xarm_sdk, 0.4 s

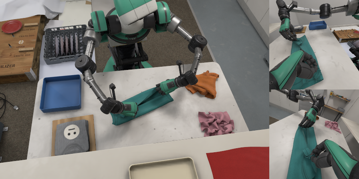R 662 -138 61, -30 6 -95, 21 98 0, 0, tips 15 45 122, 21 57 126, 5 55 125, -13 50 122, -28 52 109. L 548 82 44, -49 -9 -87, -19 98 1, 0, tips 17 -46 121, 22 -59 125, 4 -55 124, -13 -53 122, -28 -55 109. Base. Camera 1168 -263 1093, -51 15 -85, 25 97 2
right.set_servo_cartesian([661.5, -137.9, 61.3, -180.0, -17.8, 167.8])
right.set_gripper_position(0)
right.move_thumb(14.7, 45.2, 122.1)
right.move_index(21.2, 57.3, 125.7)
right.move_middle(4.6, 54.8, 124.7)
right.move_ring(-12.5, 50.3, 122.0)
right.move_little(-27.5, 52.1, 109.1)
left.set_servo_cartesian([547.5, 82.3, 44.2, 179.5, -29.8, -168.6])
left.set_gripper_position(0)
left.move_thumb(16.7, -46.0, 121.4)
left.move_index(21.7, -58.9, 125.1)
left.move_middle(4.3, -54.5, 123.7)
left.move_ring(-12.5, -53.0, 121.8)
left.move_little(-28.0, -54.8, 109.0)
base.move(0.0, 0.0, 0.0)

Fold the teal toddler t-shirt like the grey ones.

right.set_servo_cartesian([634.9, -142.0, 86.7, -180.0, -17.9, 167.8])
right.set_gripper_position(1)
right.move_thumb(18.9, 70.0, 109.0)
right.move_index(19.8, 39.5, 118.3)
right.move_middle(4.9, 46.8, 120.7)
right.move_ring(-12.5, 50.7, 122.0)
right.move_little(-27.1, 52.7, 109.0)
left.set_servo_cartesian([535.3, 79.4, 54.5, 179.9, -30.2, -168.7])
left.move_thumb(18.8, -68.1, 109.5)
left.move_index(20.1, -41.8, 118.1)
left.move_middle(4.7, -49.0, 121.0)
left.move_ring(-12.5, -53.5, 121.7)
left.move_little(-27.9, -54.7, 109.0)
base.move(0.0, -0.1, 0.0)
